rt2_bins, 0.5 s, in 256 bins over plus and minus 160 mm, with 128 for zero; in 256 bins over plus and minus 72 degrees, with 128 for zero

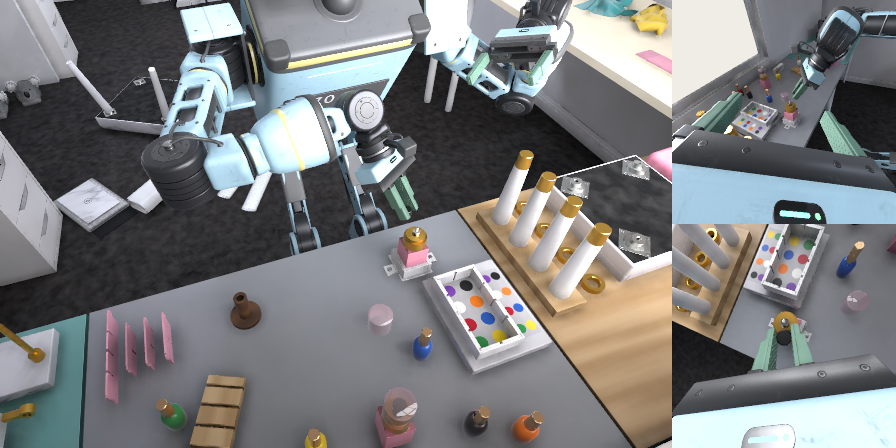R 482 5 157, 49 30 -82, 53 -85 0, 20. L 376 236 325, 52 -82 -27, -84 -42 -34, 110. Base. Camera 951 -308 737, -62 22 -75, 35 94 -2

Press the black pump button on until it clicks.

0 135 132 127 128 128 128 235 128 128 128 128 128 128 0 128 128 128
